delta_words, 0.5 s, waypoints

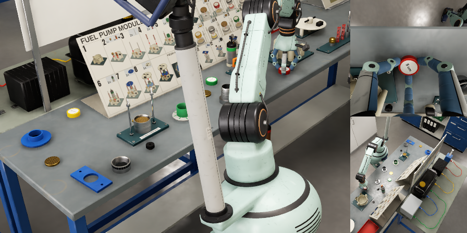R 396 891 1831, 0 100 0, -97 0 -24, 42, tips 0 -29 146, 26 15 146, -25 14 146. Base. Camera 910, -3 51 86, 100 5 0

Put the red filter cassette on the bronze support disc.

R left 1 up 60 near 1 close 15t500508498i489494497m510495497 B500500500
